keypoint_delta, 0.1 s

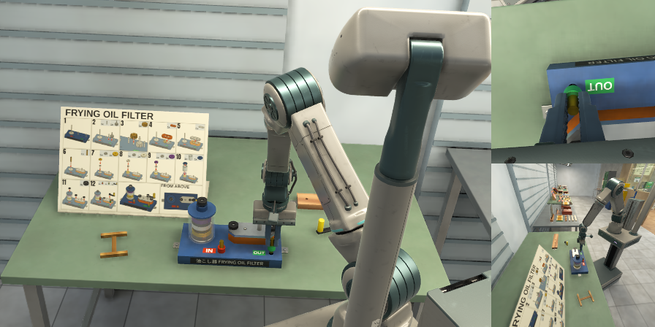R 113 986 1156, 1 100 -1, -100 1 2, 11. Base. Camera 1060, 2 54 84, 100 -4 0

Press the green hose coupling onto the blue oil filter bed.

R500502501489500500511500500 B500500500
